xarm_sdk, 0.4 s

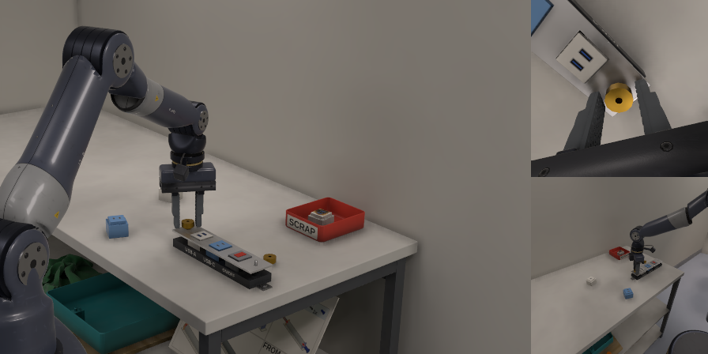R 541 268 56, 0 0 -100, -93 38 0, 34. Base. Camera -328 -1209 772, 55 76 -34, 82 -58 3
arm.set_servo_cartesian([541.4, 268.5, 56.4, 180.0, -0.2, -112.2])
arm.set_gripper_position(264)
base.move(0.0, 0.0, 0.0)

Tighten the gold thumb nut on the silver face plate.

arm.set_servo_cartesian([541.5, 268.5, 56.4, 179.9, -0.3, -61.2])
